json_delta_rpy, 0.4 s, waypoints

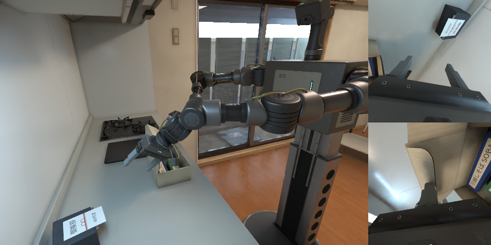R 673 -246 209, 92 27 -27, -26 -7 -96, 0. L 825 -9 198, 66 -29 -70, 75 25 61, 85. Base. Camera 865 566 557, -33 -88 -35, -93 37 -3

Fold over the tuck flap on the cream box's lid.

{"right": {"position": {"x": -55.6, "y": -49.7, "z": 14.0}, "rotation": {"roll": 3.3, "pitch": 5.0, "yaw": -1.9}, "grip": 0.14}, "left": {"position": {"x": 0.3, "y": -0.8, "z": 0.1}, "rotation": {"roll": 0.2, "pitch": 0.0, "yaw": 0.0}}, "base": {"forward": 0.0, "left": 0.0, "turn_left": -0.1}}
